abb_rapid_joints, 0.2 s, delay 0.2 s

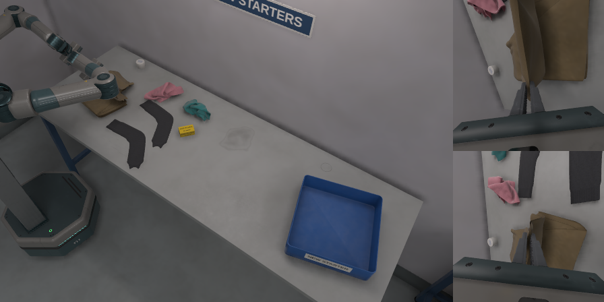R joints 91 30 -99 120 -124 83 5, 619 -94 176, 49 0 -87, -87 1 -49, 9. L joints 87 34 -94 121 55 -85 -1, 621 117 176, 49 -1 -87, -87 1 -49, 9. Torso joints 756. Base. Camera -74 -1692 1565, 46 43 -78, 70 -71 2
T_ROB_R: MoveAbsJ [90.9,30.3,-99.0,120.5,-123.6,83.5,4.8], vmax, fine, tool0;
T_ROB_R: g_MoveTo 8.5;
T_ROB_L: MoveAbsJ [86.9,34.1,-94.1,121.4,55.1,-85.4,-0.9], vmax, fine, tool0;
T_ROB_L: g_MoveTo 9.0;
Set_torso [755.7];
Set_base [0.0,0.0,0.0];

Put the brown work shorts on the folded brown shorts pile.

T_ROB_R: MoveAbsJ [87.0,29.6,-102.6,128.6,-136.1,88.9,14.5], vmax, fine, tool0;
T_ROB_R: g_MoveTo 5.4;
T_ROB_L: MoveAbsJ [82.6,34.6,-97.7,130.0,41.8,-89.3,7.5], vmax, fine, tool0;
T_ROB_L: g_MoveTo 5.9;
